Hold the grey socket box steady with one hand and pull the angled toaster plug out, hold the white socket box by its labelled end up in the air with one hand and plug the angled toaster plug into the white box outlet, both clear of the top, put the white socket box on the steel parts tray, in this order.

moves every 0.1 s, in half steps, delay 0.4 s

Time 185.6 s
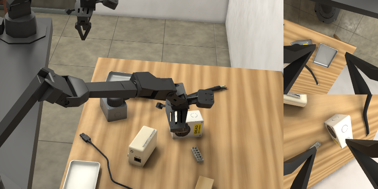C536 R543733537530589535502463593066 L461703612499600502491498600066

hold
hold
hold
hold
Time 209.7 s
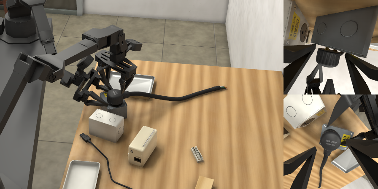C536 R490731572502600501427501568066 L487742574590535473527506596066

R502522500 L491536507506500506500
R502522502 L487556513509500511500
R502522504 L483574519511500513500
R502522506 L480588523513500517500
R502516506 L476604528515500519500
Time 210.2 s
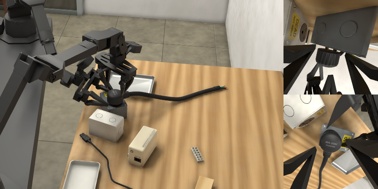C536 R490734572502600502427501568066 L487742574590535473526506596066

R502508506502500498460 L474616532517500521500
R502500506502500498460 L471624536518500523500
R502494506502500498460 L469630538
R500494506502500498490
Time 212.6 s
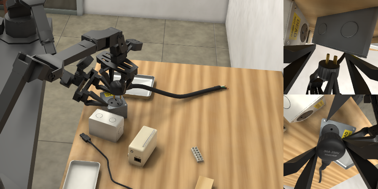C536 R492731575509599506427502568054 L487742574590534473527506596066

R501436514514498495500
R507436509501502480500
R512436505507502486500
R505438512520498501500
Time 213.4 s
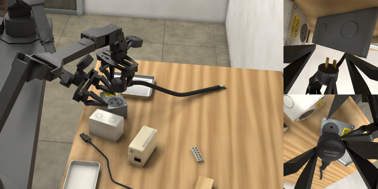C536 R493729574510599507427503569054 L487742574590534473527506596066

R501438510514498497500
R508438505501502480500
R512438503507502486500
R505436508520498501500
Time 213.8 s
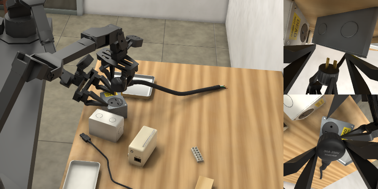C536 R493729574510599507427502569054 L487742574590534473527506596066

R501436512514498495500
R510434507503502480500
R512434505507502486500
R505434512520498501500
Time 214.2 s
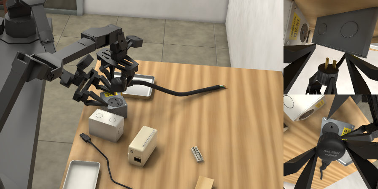C536 R493729574510599507427502569054 L487742574590534473527506596066

R503434514516498495500
R511436509503502480500
R514438507507502486500
R507438513520498501500
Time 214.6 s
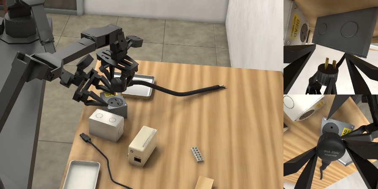C536 R492729575509599507427502568054 L487742574590534473527506596066

R503442512514498495500
R510444507501502480500
R512444503507502486500
R505444510520498503500
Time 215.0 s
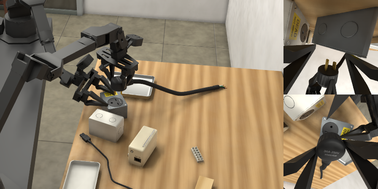C536 R493728574510599507427502569054 L487742574590534473527506596066

R503444512514498497500
R510442505501502480500
R512444503507502486500
R503444510520496503500
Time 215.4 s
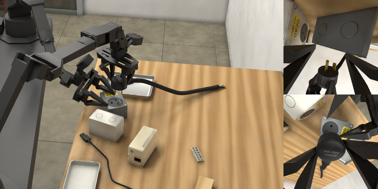C536 R493728575510599507427503569054 L487742574590534473527506596066

R501444512522496506500
R510442505513500493500
R514442501505504484500
hold
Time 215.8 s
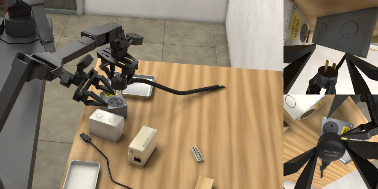C536 R493727574510599507427503569054 L487742574590534473527506596066

hold
hold
hold
L474614532517498521500
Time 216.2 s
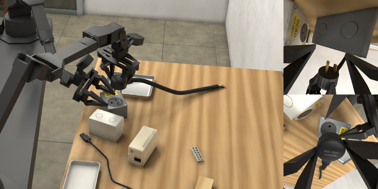C536 R493727575507599510427498568054 L487742574590534473527506596066

L480592525513500517500
L485554511507500511500
L488512499502500504500
L478478498496500500500
L464448497494500498500
L445422490494504498500
L432402473494506498500
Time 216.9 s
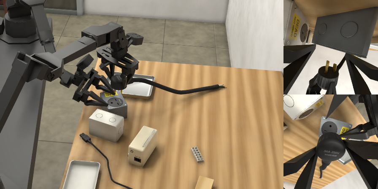C536 R493727575508599509427500568054 L487742574590534473527506596066

L428400439494512500500
L426424407498516504500
L434458389497518508500
L444484388495516508500
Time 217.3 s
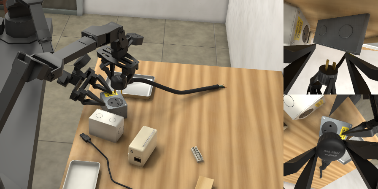C536 R493727575508599509427500568054 L483742575590535473527505596066

L460512409497512508500
L477516434498508506500
L491502457
L498488474
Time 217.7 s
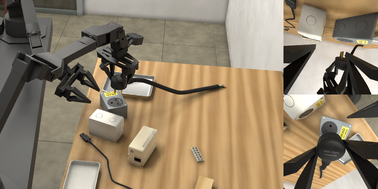C536 R493727575508599509427500568054 L473733564587538468533504594066

hold
hold
hold
L513458493492504497500
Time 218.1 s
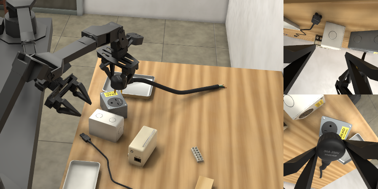C536 R493727575508599509427500568054 L467739553583543464538504592066

L524448496490506497500
L536460495492508497500
L546474495494504498500
L549480489494502498500
L547486481
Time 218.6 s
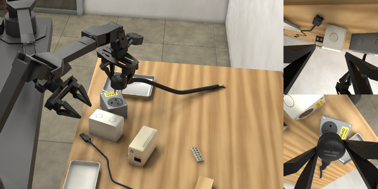C536 R493727575508599509427500568054 L467740553583543463538505592066

L542494475
L542494475
L544492475
L544490477
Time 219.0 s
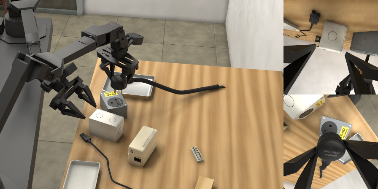C536 R493727575508599509427500568054 L472740553581543461541505591066

L539486481
L531482484494500498460
L521476487494500498460
L515472491494500498460
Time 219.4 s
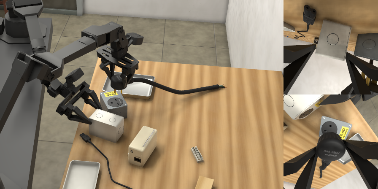C536 R493727575508599509427500568054 L477744550581544460542505591066

L512472495494498498490
L512472495494498498490
L512472495494498498490
hold
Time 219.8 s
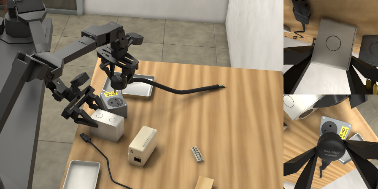C536 R493727575508599509427500568054 L481746548581544460542505590055

hold
L513446493490500495500
L515420489488500493500
L515398489486500493500
L511378491487500491500
L505362490487500491500
L495348490489500491500
L484352493492500493500
L470360496496500494500
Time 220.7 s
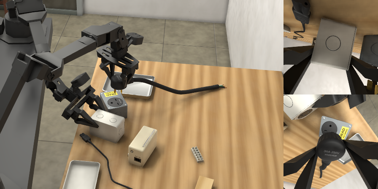C536 R493727575508599509427500568054 L481746548580544460542505590055

L458368501500502496500
L449374506504502496500
L445378514508504497500
R499444508 L442384524514504495500
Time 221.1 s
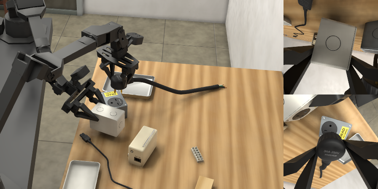C536 R493727575508599509427500568054 L481738548581544461542504591055

R491444509510504495500 L440390532525504494500
R479440511510508497500 L439398540535506490500
R459424515514520501500 L436410550549508487500
R440406522518532503500 L437426562563510484500
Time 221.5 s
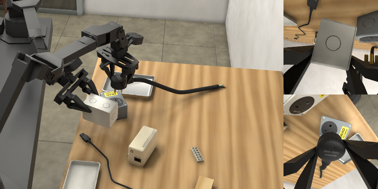C536 R493727575508599509427500568054 L474731551580549465543495590055

R424388527522544508500 L445454570580510480500
R414380530523550510500 L457476573588508474500
R408378530523554512500 L473480570590506468500
R408380528523554514500 L485478565591506462500
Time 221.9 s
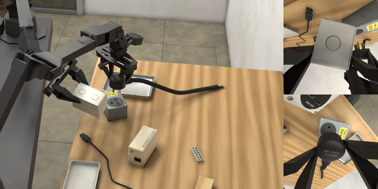C536 R490726575507599510432497573054 L464726559580555477546469583055

R422396525521546512500 L496480558587504460500
R438416520518534507500 L498474550581502460500
R461438511514522503500 L499468538571502461500
R478454504512512499500 L498466528563500462500
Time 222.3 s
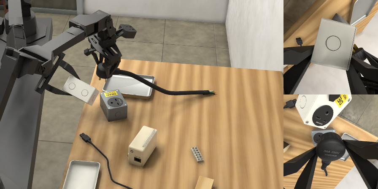C536 R479717579503599514453489588054 L458727569584554497545433559055

L499466518548500467500
L497468510534500472500
L498468502519502481500
hold
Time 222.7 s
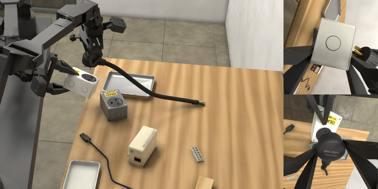C536 R468710582499598519475481595054 L457729578592535518532407518055

hold
hold
hold
R504468504505504492500
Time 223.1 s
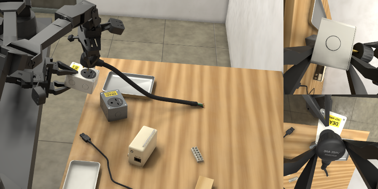C536 R467711582499598519477481595054 L457728582595518525520402495055

R512484505501506490500
R512496503497506488500
R508504503497504490500
hold
hold
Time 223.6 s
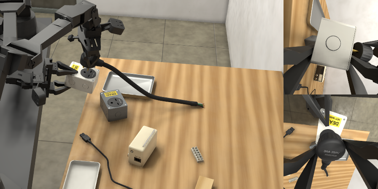C536 R468711582499598519477481596054 L457728582595517525519402493055

hold
hold
R500484502 L499470492
R500482502
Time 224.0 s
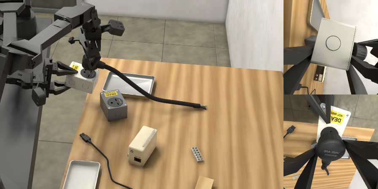C536 R469713582504599516479485597054 L457728582595517525519402493055

R500468502508500497500
R502452500514500495500
R502450498519500493500
R504448496521502491500
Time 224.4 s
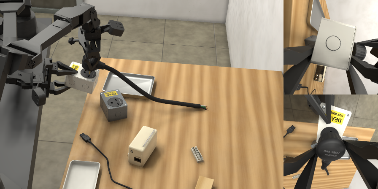C536 R469713582504599515479486597054 L457728582595517525519402493055

R504452496519502491500
R500462498517500493500
R496476502512500495500
R494484506508498495500
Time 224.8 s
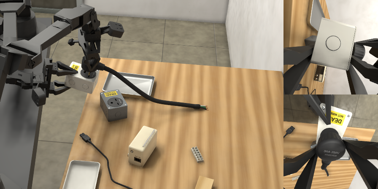C536 R468714582503599517479485596054 L457728582595517525519402493055

R492490505506498496500
R488492505504498498500
R488496505502498498500
R488498505500498500500
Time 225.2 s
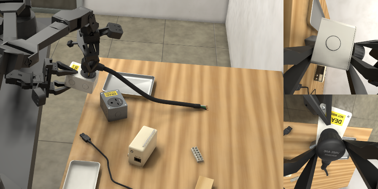C536 R468716581504598521479481596054 L457728582595517525519402493055

hold
R490494505
hold
hold
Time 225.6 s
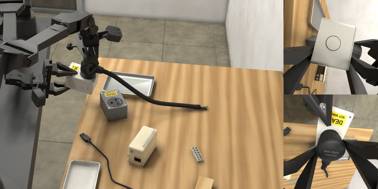C536 R467718581504598521479481596054 L456729582595517525520402492055

R469510512498496504500 L520430499491498487500
R447526516494492506500 L538402503487496481500
R428536523483488507500 L550382508487496479500
R414540526477484506500 L559366512490494477500
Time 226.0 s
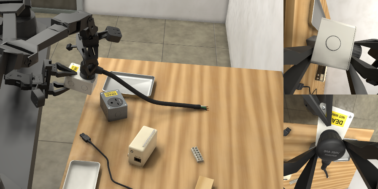C536 R467718581504598520479481596054 L456729582595517525520402492055

R410540524493484514500 L561364512480492473500
R410540520509486519500 L561364510470492470500
R410538526499484514500 L559364512476492472500
R410534530483482509500 L561364512488494477500
